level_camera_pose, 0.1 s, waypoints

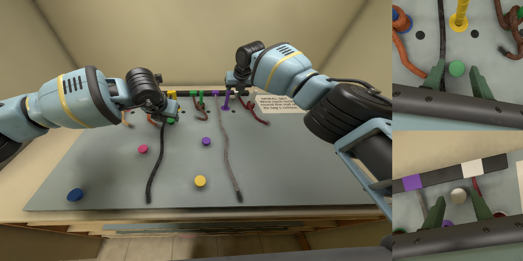R 179 344 561, -1 93 36, 100 0 2, 47. L -104 344 392, 11 87 48, 97 1 -25, 47. Base. Head -3 47. Camera 1198, 0 73 68, 100 0 0
R545586390499593536600500502047 L474586348511587548597501475047 B500500500 E500500

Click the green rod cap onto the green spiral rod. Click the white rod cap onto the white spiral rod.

R545589390499593536600500502047 L474589348511587547597501476047 E500499
